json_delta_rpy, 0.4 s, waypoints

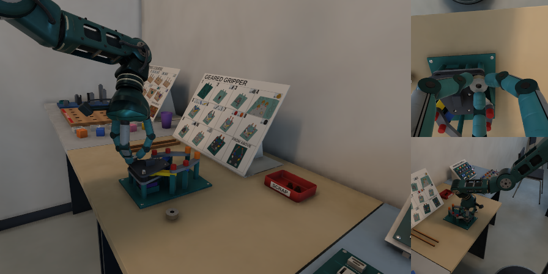R 484 98 85, 2 0 -100, 49 87 1, 21, tips 0 -19 152, 15 9 151, -17 10 152. Base. Camera 333 -452 318, 53 79 -31, 84 -53 7

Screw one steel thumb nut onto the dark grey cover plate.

{"arm": {"position": {"x": -0.5, "y": -1.1, "z": 0.3}, "rotation": {"roll": 0.5, "pitch": 0.6, "yaw": -50.1}, "grip": 0.05, "thumb": {"thumb_x": 0.0, "thumb_y": 14.5, "thumb_z": -6.7}, "index": {"index_x": -15.2, "index_y": -8.8, "index_z": -8.8}, "middle": {"middle_x": 17.2, "middle_y": -11.1, "middle_z": -9.2}}, "base": {"forward": 0.1, "left": 0.0, "turn_left": 0.0}}
